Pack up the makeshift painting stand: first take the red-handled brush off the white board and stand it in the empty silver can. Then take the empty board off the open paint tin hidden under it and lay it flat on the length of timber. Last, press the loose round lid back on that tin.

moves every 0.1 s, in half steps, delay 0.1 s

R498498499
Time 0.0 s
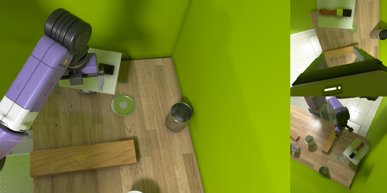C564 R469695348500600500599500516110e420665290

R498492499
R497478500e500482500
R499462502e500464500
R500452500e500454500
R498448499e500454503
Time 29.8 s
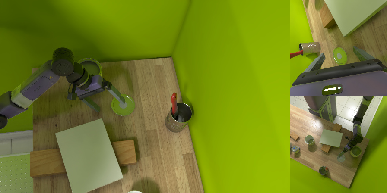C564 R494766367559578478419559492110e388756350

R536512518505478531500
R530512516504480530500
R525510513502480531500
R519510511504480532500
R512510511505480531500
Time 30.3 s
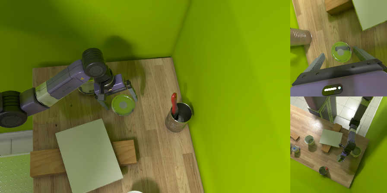C564 R504770372535593490408532476110e408743350

R506510509505480531500e551450497
R501510506506480529500
R494508501505482528500
R490504503504484522500
R492502501503488517500
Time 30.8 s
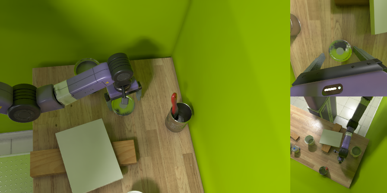C564 R505774374508600498409506460110e422729351

R494500501503494510500
R498498499
hold
hold
hold
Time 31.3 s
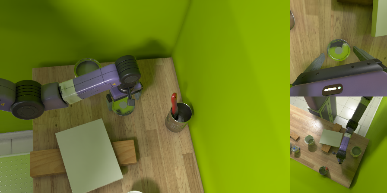C564 R505774374500600500411500455110e425725351

hold
hold
R497496500
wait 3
R498504499
R498510499
R498514499
R498516499
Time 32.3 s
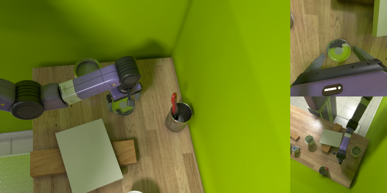C564 R505776374500600500411500455110e424726351

R498516499
R498512499
hold
hold
hold
R497500500500500500460
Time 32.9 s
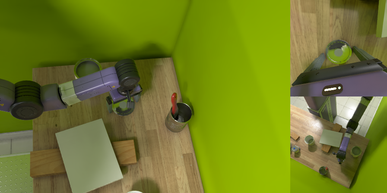C564 R505779374500600500411500455110e424727351

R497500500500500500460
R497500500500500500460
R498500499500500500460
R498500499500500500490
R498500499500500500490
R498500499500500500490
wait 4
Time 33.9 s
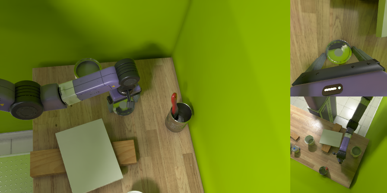C564 R505779374500600500411500455103e424727351

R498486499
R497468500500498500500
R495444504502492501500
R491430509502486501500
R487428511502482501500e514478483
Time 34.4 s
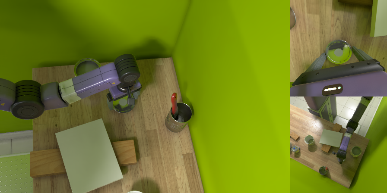C564 R504771375500600501413500451104e424726351

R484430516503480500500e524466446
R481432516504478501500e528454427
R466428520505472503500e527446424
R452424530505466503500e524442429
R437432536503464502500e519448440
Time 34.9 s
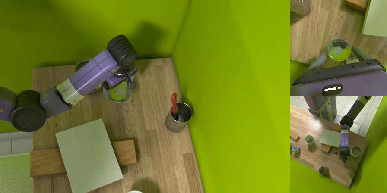C564 R498752380500600502426501433105e430716338

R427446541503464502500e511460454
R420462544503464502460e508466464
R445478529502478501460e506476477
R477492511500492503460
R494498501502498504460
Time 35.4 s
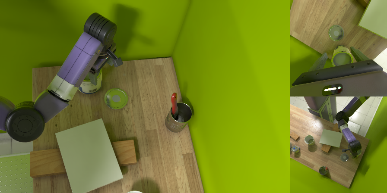C564 R482742389500600503447502415080e433706326

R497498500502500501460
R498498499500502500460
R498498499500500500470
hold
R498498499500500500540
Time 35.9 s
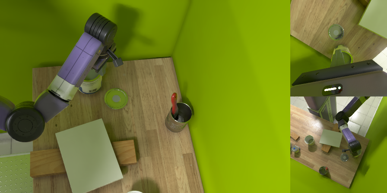C564 R482742389499600503448502415000e433706326

R507506500503496500540e501496496
R519522501506488499540e502488487
R533538499508480499540e503478478
R544552497511472498540e501484481
R549564490511468495540e496504492
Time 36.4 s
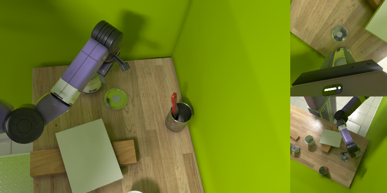C564 R488748389498600508457506410051e433703323

R545574485509468494540e493518500
R533576477501476496530e492520504
R519574470491484496500e494518505
R506564470485494497500
R497546473485502497500
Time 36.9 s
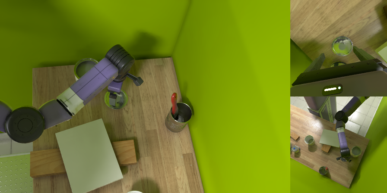C564 R497769383499600507479507403110e432706324

R494524484488504496500
hold
R498498499
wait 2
R498500499
R500506500
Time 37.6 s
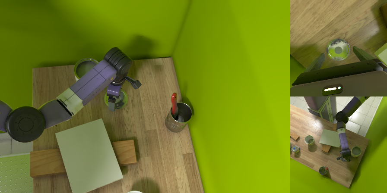C564 R497774381501600500477500403110e432708325

R499514502
R499518502
R500518500
R498514499
R498506499
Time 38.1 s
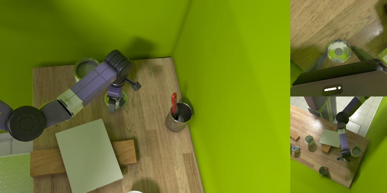C564 R497778381500600500477500403110e431710326

R498500499500500500500
R500498500500500500460
R498498499500500500460
R498498499500500500460
R497498500500500500460
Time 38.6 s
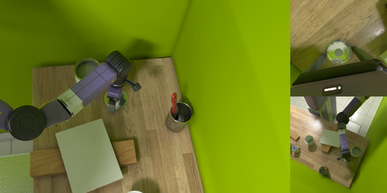C564 R497779381500600500477500403106e431710326

R499498502500500500490
R498498499500500500490
R498498499500500500490
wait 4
R498484499
R498464499500498500500
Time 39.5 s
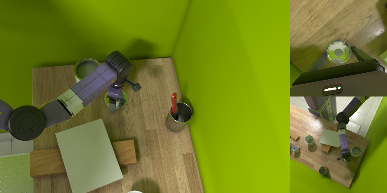C564 R497779381500600500477500403103e431710327

R500440497501494498500e509470484
R497422498501490498500e511462481
R491406496502484501500e513458482
R482398502502478501500e512460484
R469400512502478501500e510456483
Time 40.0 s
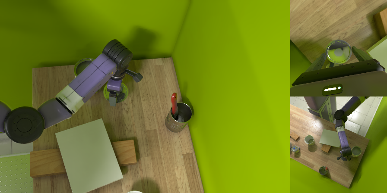C564 R496760380501600501487501401103e433702322

R453412525500480500500e511442478
R434432537500484500500e511436478
R421454545500488503500e509440484
R416478548500498503500e506462495
R420498546499506502500e504492508
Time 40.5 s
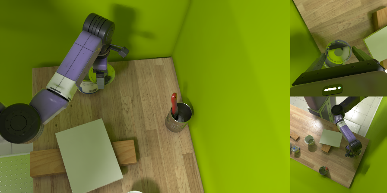C564 R480741390501600501502501400103e436687317

R438516539499510502500e502512514
R457528526500510503500
R476528513500506503500
R492520504
R497510500
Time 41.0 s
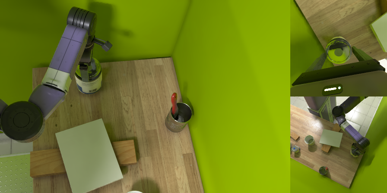C564 R468747397500600500495500400103e436689319

hold
R498498499
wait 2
R500500500
R500502500
R500502500
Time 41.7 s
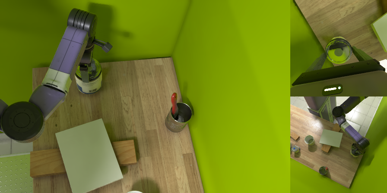C564 R468748397500600500495500400103e436691319

R498502499
hold
R498498499500500500510
hold
hold
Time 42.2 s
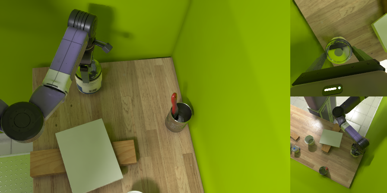C564 R468749397500600500495500400109e436691319

hold
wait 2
R498490499
R498484499
R498484499
R497490500
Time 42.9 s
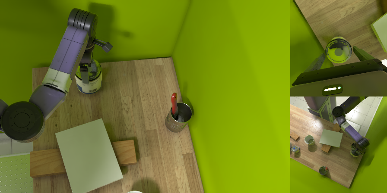C564 R469748397500600500495500400110e436690319

R497494500
hold
R500496500500500500470
hold
R498498499
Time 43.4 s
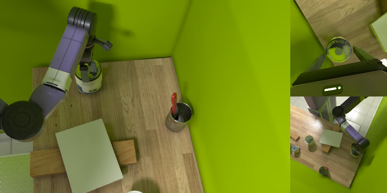C564 R469746397500600500495500400110e436690319

hold
hold
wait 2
R498506499
R498516499
R498522499
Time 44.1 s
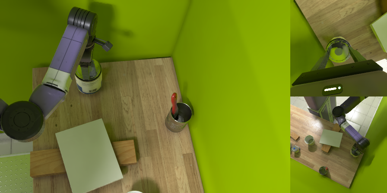C564 R469747397500600500495500400080e436690319

R497520500
R497518500e498504499
R497518500500500500500
hold
hold
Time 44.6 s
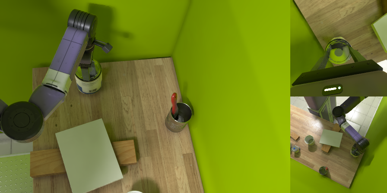C564 R469749397500600500495500400080e436691319

R497498500
R497476500500500500506
R497446500
R498424499500500500522e510444497
R498416499e511424498
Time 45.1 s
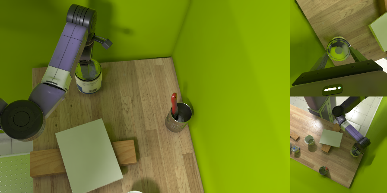C564 R468742398500600500495500400095e436688319

R498418499500500500508e508418499
R498432499e504436498
R498450499e501460498
R498472499e500484500
hold
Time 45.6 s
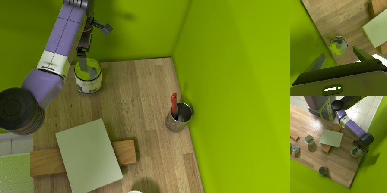C564 R469724397501600500495500400110e438671319

hold
hold
hold
hold
hold
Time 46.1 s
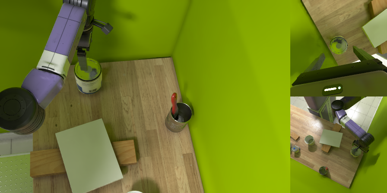C564 R469724397500600500495500400110e438670319

hold
hold
hold
hold
hold
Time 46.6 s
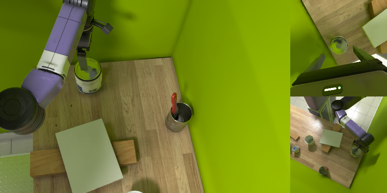C564 R469724397500600500495500400110e438670319

done
